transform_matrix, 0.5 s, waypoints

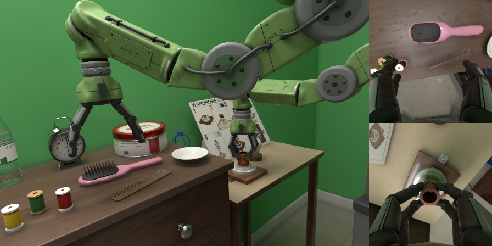R 449 -72 77, -1 0 -100, -74 -67 0, 19, tips 19 -18 146, 18 17 146, -18 13 146, -18 -16 146. L 308 434 267, 0 0 -100, 0 -100 0, 126, tips 18 74 147, 18 -74 147, -18 -74 147, -18 74 147. Base. Camera -262 511 419, 88 -43 -22, -45 -89 -7
right matrix: 0.675 -0.738 -0.008 0.449 -0.738 -0.675 0.004 -0.072 -0.009 0.004 -1.000 0.077; gripper: 0.019; thumb: 0.019 -0.018 0.146; index: 0.018 0.017 0.146; middle: -0.018 0.013 0.146; ring: -0.018 -0.016 0.146
left matrix: 1.000 0.000 -0.002 0.308 0.000 -1.000 -0.002 0.434 -0.002 0.002 -1.000 0.267; gripper: 0.126; thumb: 0.018 0.074 0.147; index: 0.018 -0.074 0.147; middle: -0.018 -0.074 0.147; ring: -0.018 0.074 0.147
base: 0.000 0.000 0.000

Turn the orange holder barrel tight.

right matrix: -0.327 -0.945 0.004 0.451 -0.945 0.327 0.000 -0.073 -0.001 -0.004 -1.000 0.077; gripper: 0.004; thumb: 0.018 0.002 0.137; index: 0.018 -0.014 0.130; middle: -0.018 -0.017 0.129; ring: -0.018 0.014 0.130
left matrix: 1.000 0.000 -0.001 0.308 0.000 -1.000 -0.001 0.434 -0.001 0.001 -1.000 0.267
